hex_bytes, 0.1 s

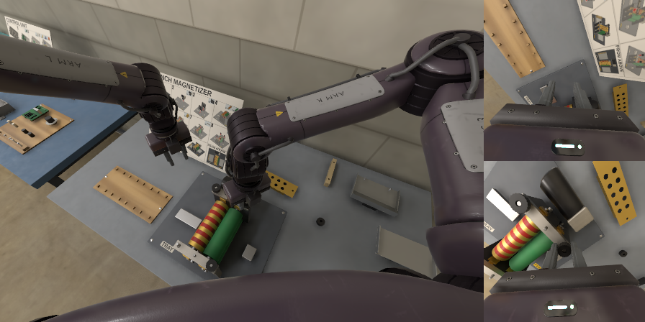R 14 533 238, 0 100 0, 89 0 45, 25. L -204 508 378, 0 100 0, 85 0 53, 36. Base. Camera 1510, 0 81 59, 100 0 0

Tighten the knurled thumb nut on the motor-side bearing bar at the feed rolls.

8008008007FC7FF80BABA800800800800800800ABA800800800
